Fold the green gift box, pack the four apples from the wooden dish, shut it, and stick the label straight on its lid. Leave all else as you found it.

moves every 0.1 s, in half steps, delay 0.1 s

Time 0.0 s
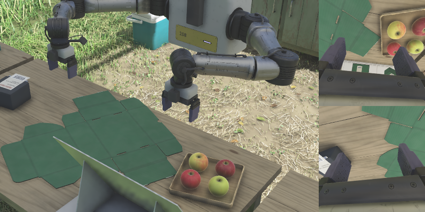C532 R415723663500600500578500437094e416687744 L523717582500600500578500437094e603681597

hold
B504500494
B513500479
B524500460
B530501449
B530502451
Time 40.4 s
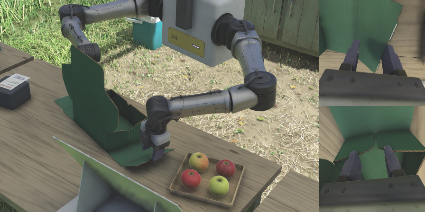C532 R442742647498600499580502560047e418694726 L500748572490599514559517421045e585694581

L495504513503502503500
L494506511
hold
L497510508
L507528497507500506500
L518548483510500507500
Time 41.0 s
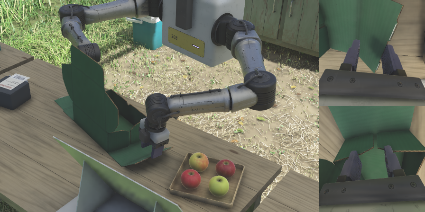C532 R442742647498600499580502560047e418694726 L500747572490598514558518421045e584693581

L519558480510500508500
L516554486510500507500
L511538490507500506500
L504520500507500506500
L496506511508500507500
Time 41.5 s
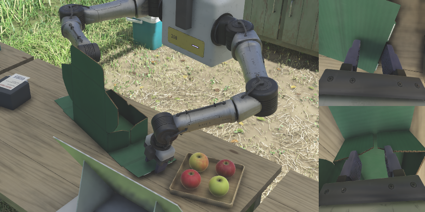C532 R442742647498600499580502560047e418694726 L503759568484596522557527422044e587700581

L491494518513500509487
L492476517517500512500e509496500
L491460519520500515473e511488499
L487454524520500515500e509492500
L483460530520500515464
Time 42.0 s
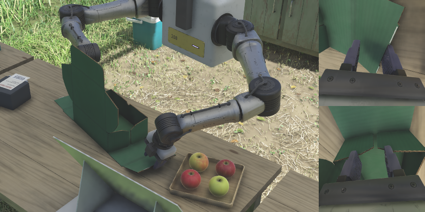C532 R442742647498600499580502560047e418694726 L501753570475591533554542427040e589699581

L478480534519500513500
L477500537516500510500
L479502536
L486482526
L484450527497500497500
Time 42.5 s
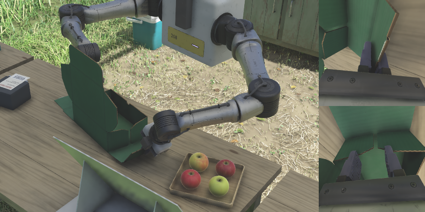C532 R442742648498600499580502561048e418694726 L496749577468584544550554432008e589701582

L477426535490500493500
L464420554483502488500e460452494
L453432570480500485505e446450497
L447452580476500482500e429454500
L448468577476500480514e423456505
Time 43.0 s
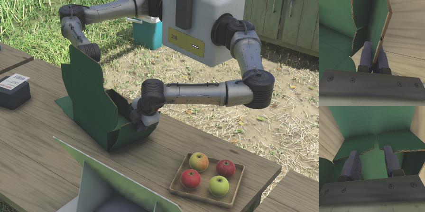C532 R442742647499600499580502561046e418694726 L488732589476591533554541426008e582692581

L466480551476500482500
L493482514484500490510
L528476469503500503500
L552472436522500514504
L567480416530500521500
